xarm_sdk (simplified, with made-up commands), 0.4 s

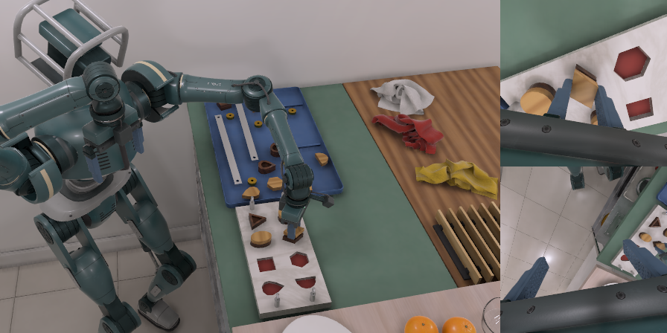R 325 -136 443, 0 0 -100, 0 100 0, 110. L 572 220 65, 0 1 -100, 24 -97 -1, 34. Base. Camera 1082 -656 1239, -44 58 -68, 79 61 0
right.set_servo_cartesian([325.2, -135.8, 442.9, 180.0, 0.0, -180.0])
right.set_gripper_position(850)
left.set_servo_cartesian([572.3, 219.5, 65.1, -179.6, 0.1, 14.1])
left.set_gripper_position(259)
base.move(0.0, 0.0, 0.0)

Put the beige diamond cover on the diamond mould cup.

left.set_servo_cartesian([572.2, 219.7, 56.4, -179.6, 0.1, 14.1])
left.set_gripper_position(184)
